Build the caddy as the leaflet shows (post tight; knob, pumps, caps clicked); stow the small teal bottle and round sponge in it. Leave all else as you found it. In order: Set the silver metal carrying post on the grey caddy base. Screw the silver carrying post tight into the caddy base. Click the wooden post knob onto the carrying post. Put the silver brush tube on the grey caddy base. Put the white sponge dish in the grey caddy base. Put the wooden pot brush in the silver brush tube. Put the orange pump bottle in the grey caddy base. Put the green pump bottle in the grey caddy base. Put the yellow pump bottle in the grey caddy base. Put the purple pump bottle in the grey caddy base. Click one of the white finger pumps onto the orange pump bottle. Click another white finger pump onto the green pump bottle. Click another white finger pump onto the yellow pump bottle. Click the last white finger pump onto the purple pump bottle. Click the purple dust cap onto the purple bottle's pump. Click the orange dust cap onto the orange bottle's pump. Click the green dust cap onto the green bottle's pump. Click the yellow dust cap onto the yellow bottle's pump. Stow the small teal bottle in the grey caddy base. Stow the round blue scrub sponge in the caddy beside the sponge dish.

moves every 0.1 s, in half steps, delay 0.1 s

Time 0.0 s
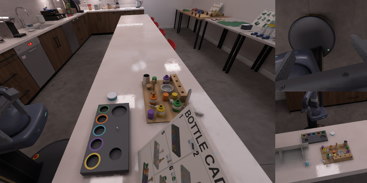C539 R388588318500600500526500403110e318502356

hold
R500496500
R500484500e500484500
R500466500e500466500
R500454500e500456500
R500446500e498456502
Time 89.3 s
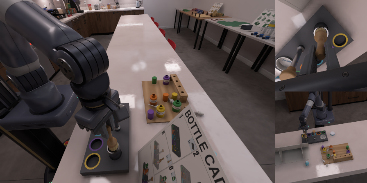C539 R471583306500600500458500409017e408487348

hold
hold
hold
R500500502
R501500504
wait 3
R494502501
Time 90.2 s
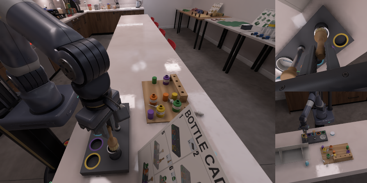C539 R471583306500600500457500410017e409487348

R492506501
R492512501
R496520501
R498532500
R500540500
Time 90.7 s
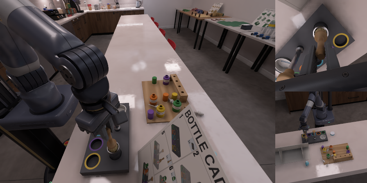C539 R470587307500600500457500410017e409487348

R500544500
R498546502
R498544502
R498542500
R498526500
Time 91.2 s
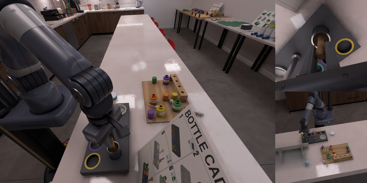C539 R470599307500600500457500410017e414491345

R498512500
R498504500
R498502500500500500511
R500502500
hold
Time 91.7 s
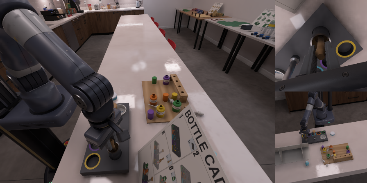C539 R470602307500600500457500410023e415492343

hold
R498498500
hold
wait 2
R500474500
R500448502
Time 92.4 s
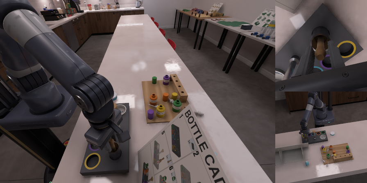C539 R470602307500600500457500410028e415492343

R507438515
R518444533500500500532
R535470559
R549494579
R555508590
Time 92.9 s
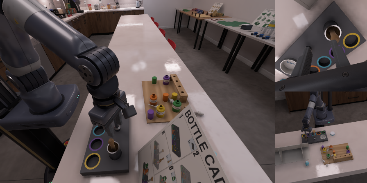C539 R476590316500600500457500410043e412488349

R555508592
R555508592
R555508590
R555510590
R554508588
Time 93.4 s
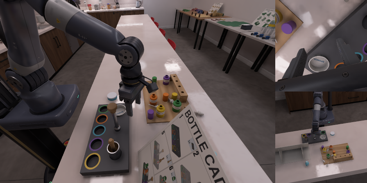C539 R491592341500600500457500410060e420491358

R554508588
R555508590
R553508590
R553512590
R549524581
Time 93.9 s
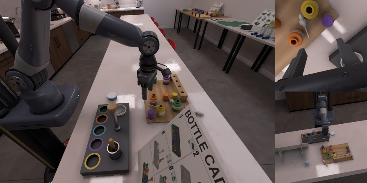C539 R506595365500600500457500410060e431497368

R543540570
R527554546
R512556522
R503534506
hold
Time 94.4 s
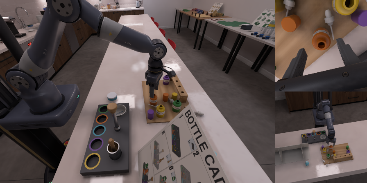C539 R515607379500600500457500410060e441507375

hold
R498498498
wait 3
R497498496
hold
hold
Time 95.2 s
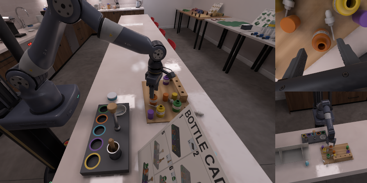C539 R515608378500600500457500410060e441508375

hold
R496518499
R496538501
R496548501
R498544498
R498528498
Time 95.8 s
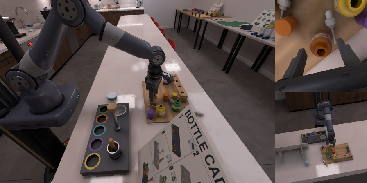C539 R514614378500600500457500410060e444510375

R498510498
hold
hold
R498498500500500500460
R498498500500500500460
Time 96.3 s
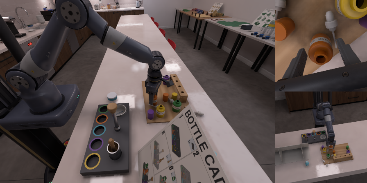C539 R514618378500600500457500410060e445512375

R498498498500500500460
R498498498500500500460
R498498498500500500460
R498498500500500500490
R498494498500500500490
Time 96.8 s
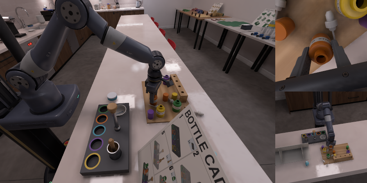C539 R514618378500600500457500410040e445512375

R498472498500500500490
R498444498
R487416494
R471408487
R444418473
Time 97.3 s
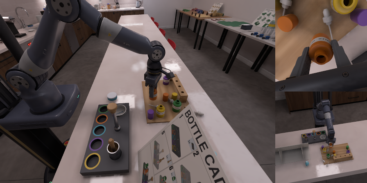C539 R513605378500600500457500410040e441507375

R420440463
R403468456
R398488453
R394496454
R396498454
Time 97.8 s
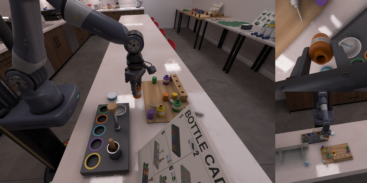C539 R490595367500600500457500410040e422491370

R396498454
R396498454
R394500454
R399508455
R411530459
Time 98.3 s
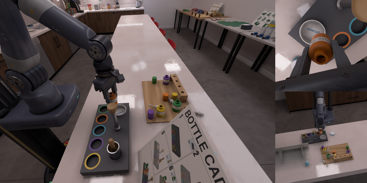C539 R462595355500600500457501410040e401482366

R427552466
R453564478
R476562490
R491540497
hold
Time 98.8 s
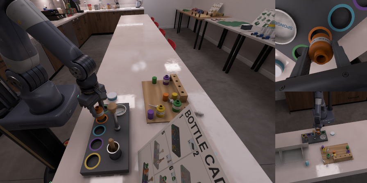C539 R448609348499600500457500410040e401482363

hold
hold
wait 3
R502500500
hold
hold
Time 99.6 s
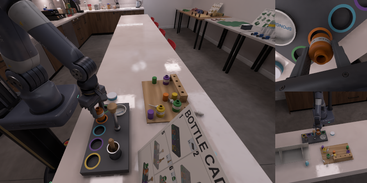C539 R448610349500600500457500410040e402482362

hold
R500504500
R500508500
R500514500
R498520500
R500526500
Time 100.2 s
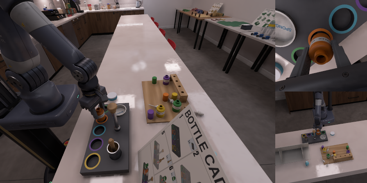C539 R448612349500600500457500410040e404483362

R500528500
R500520500
R498510500
R498506500
R498504500500500500512
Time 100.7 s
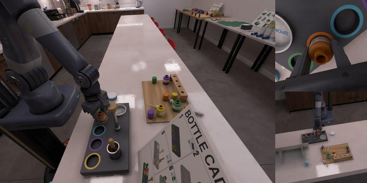C539 R448617349500600500457500410040e410485360

hold
hold
hold
hold
hold
R500474498
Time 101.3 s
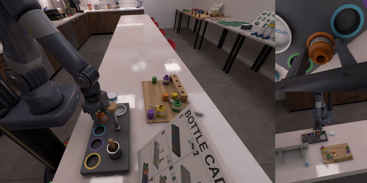C539 R448618349500600500457500410052e410486360

R500448498
R500432500
R507428503
R531430513
R557440522500502500508
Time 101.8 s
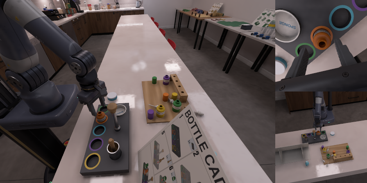C539 R450603349500600500457500410052e398481364

R579464533500504500500
R590488537500506500500
R598500535500506500500
R599502533502506500500
R601500529502504500500
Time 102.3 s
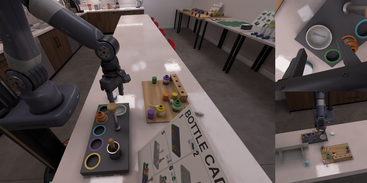C539 R473596358500600499453499412060e406483366

R598500525500504500500
R599500521500506498500
R601502519502506498500
R602500514502506498500
R602500512500506498500
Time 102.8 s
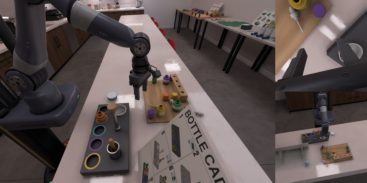C539 R500596364499600500449500414060e426494368

R603500508
R602500502500504500500
R601500498500506500500
R601504498500506498500
R595516495
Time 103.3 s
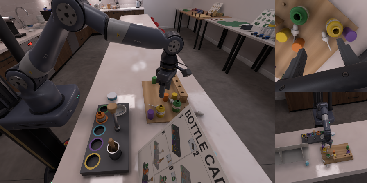C539 R528596366499600500445499417060e446512369

R582532493502504498500
R554546494
R526554497500502498500
R508534499
R502510500
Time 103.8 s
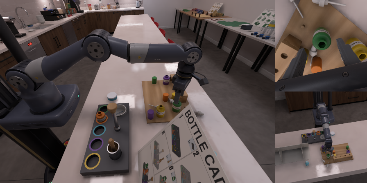C539 R544607365499600500442499418060e460539368

hold
hold
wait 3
R496496499
hold
hold
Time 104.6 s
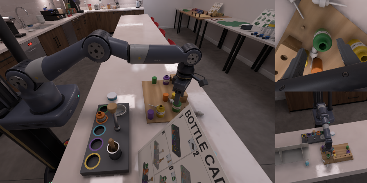C539 R544607365500600500442500418060e460539368

hold
R496520499
R493540497
R495550497
R497544496
R498530498
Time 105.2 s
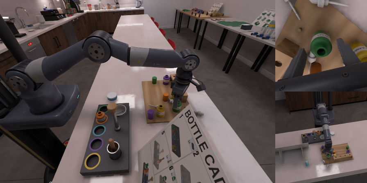C539 R543614365500600500442500418060e460540368

R498510500
hold
hold
R498500498500500500460
R498500498500500500460
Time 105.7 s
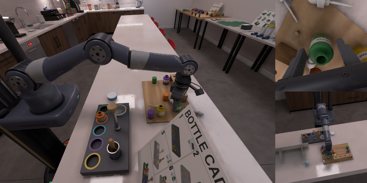C539 R543618365500600500442500418060e461542368

R498498498500500500460
R498498500500500500460
R498498500500500500460
hold
R498494498
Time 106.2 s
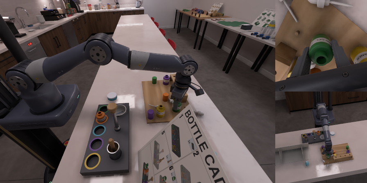C539 R543619365500600500442500418040e461542368

R498470498
R496444499
R484420499
R464410500
R437420499
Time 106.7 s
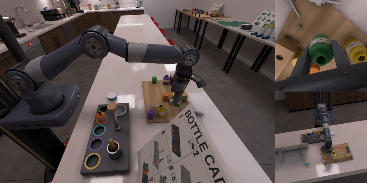C539 R541606365500600500442500418040e459536368

R411446500
R394472499
R390488499
R388496498
R386498498
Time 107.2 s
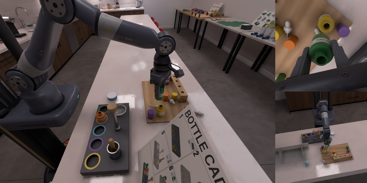C539 R516596365500600500442500418040e441507368

R388498500
R388498500
R388498500
R390498499
R388498500
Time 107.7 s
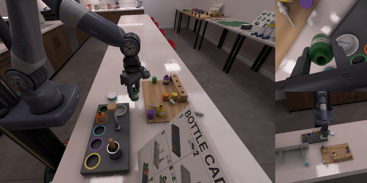C539 R486596364500600500442500418040e420490369

R388498500
R390500499
R392504499
R404526499
R418548498
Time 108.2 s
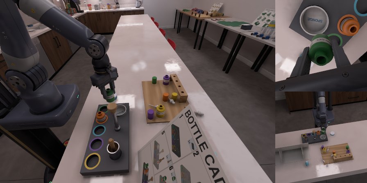C539 R457597365500600500442500418040e398481369

R447562499
R476560500
R492538499
R498512498
hold
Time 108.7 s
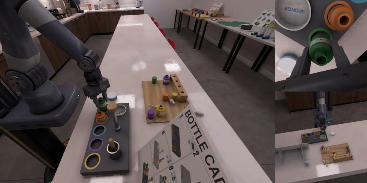C539 R448610364499600500442499418040e401482369

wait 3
R500500500
R502500500
hold
R500500500
hold
hold
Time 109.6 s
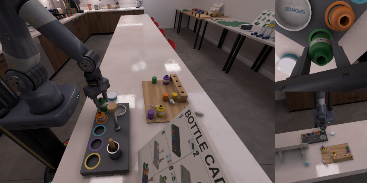C539 R448610365500600500442500418040e402482369

R500502500
R500508502
R500514502
R498520500
R498526498
R500528498
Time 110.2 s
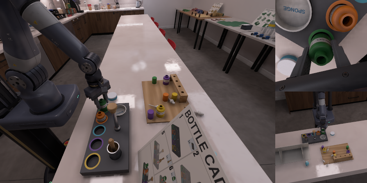C539 R448613365499600500442499418040e405483368

R500520498
R500510500
R500504500
R500504500500500500512
R498502498
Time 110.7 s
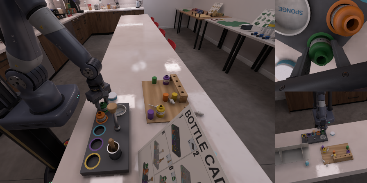C539 R448618365500600500442499418040e410485368

hold
hold
hold
hold
R500474500
R502446500
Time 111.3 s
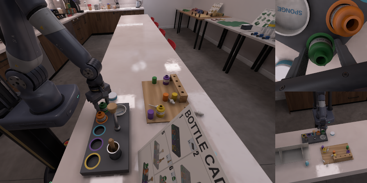C539 R448619365499600500442499418052e410485368

R506430499
R516428497500500500508
R550446493
R583472489
R603490488
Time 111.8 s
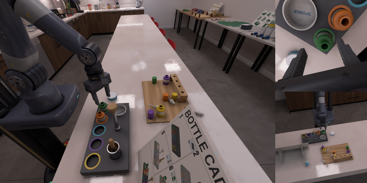C539 R453602364500600500442500418060e398481369

R605498487
R605502487
R607502487
R607500487
R605500487
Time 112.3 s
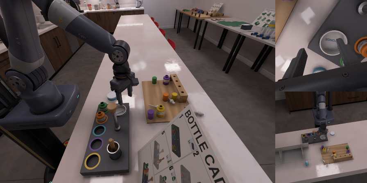C539 R482601361499600500442499418060e418489367

R605500487
R605502487
R603504486
R595508487
R570524492
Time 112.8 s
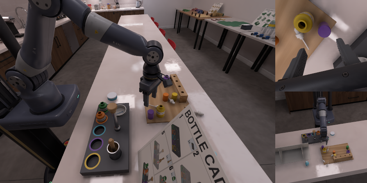C539 R510602358499600500442499418060e437503365

R540538495
R516526497
hold
R498498500
hold
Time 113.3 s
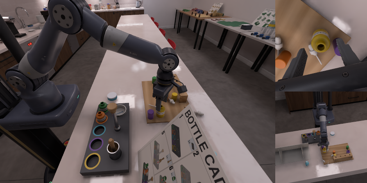C539 R521607356499600500442499418060e446513364

hold
hold
hold
R496498499
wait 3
R498520500
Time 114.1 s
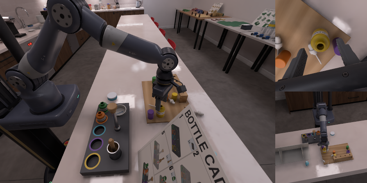C539 R521607356500600500442500418060e445513364

R498540502
R498548502
R498544500
R498528500
R498512500
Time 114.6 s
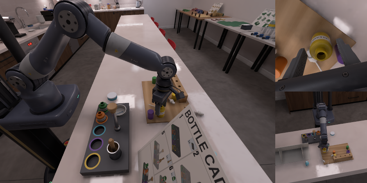C539 R521617357499600500442499418060e449517364

hold
hold
R498498498500500500460
R498498498500500500460
R498498498500500498460
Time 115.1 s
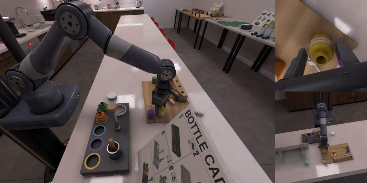C539 R521619357499600500442499418054e449517364

R498498500500500498460
R498498500502500500460
R500498500502500500490
R500494498500500500490
R498472498500500500490
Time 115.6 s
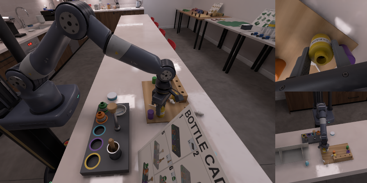C539 R521619357500600500442500418041e449517364

R498444500
R498414500
R500398500
R500390498
R498390498
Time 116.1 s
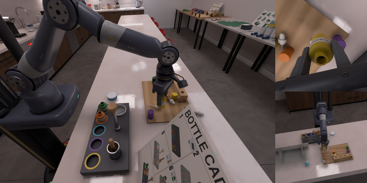C539 R521599357500600500442500418041e444510364

R491388494
R481392487
R462410468500498500500
R438434450500494502500
R422462439500494502500
